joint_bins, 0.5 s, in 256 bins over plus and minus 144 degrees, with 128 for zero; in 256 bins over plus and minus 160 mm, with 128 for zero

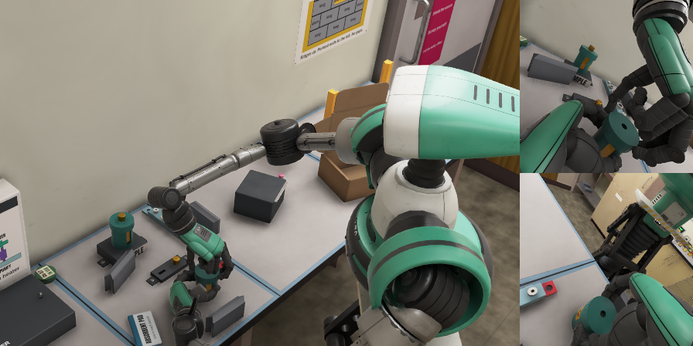R joints 61 35 -73 81 98 -106 -122, 389 -152 81, 0 1 -100, -98 21 0, 56, tips 15 10 124, 24 80 125, 7 82 125, -10 40 66, -22 39 59. L joints 36 16 -67 65 131 -38 -22, 392 -150 38, -54 -78 -30, -82 57 0, 44, tips 15 -17 124, 24 -75 126, 7 -76 125, -10 -43 56, -22 -42 51. Torso joints 410. Base. Camera 345 1024 1220, -3 -81 -58, -100 -3 9

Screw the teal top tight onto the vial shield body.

127 129 129 128 129 129 131 95 130 149 124 127 119 127 128 118 126 128 128 127 129 128 126 128 128 128 128 128 128 128 78 128 128 128 128 128 128 128 128 128 128 128 128 128 128 128 128 128 128 128
